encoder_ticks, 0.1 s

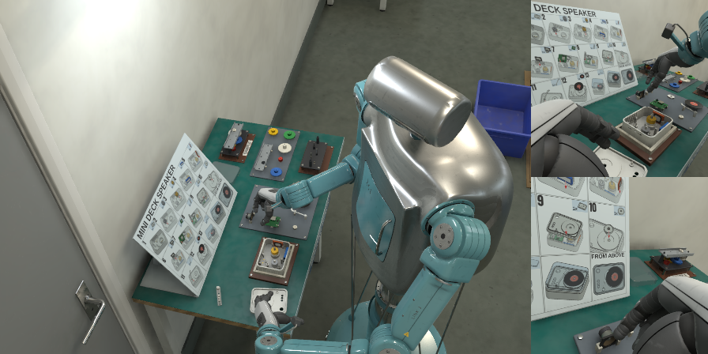R joints -8 12 -19 116 -34 -90 108, 372 -282 886, 39 5 -92, 15 -99 0, 25, tips 15 19 124, 15 75 125, 7 44 74. L joints 35 22 -38 67 93 -80 -28, 390 77 927, -64 -38 -67, -51 86 0, 96, tips 15 12 123, 21 -106 124, 4 -106 125. Torso joints 427. Base. Camera 556 856 2367, -12 -65 -75, -97 25 -6
1957,2188,1831,3368,1664,1027,3277,25,15,19,124,15,75,125,7,44,74,2445,2297,1617,2814,3109,1142,1725,96,15,12,123,21,-106,124,4,-106,125,427,0,0,2048

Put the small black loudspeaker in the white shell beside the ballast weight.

2005,2185,1827,3322,1659,961,3360,25,15,20,124,15,75,125,7,44,74,2445,2297,1617,2814,3109,1142,1724,96,15,12,123,21,-106,124,4,-106,125,428,0,0,2048
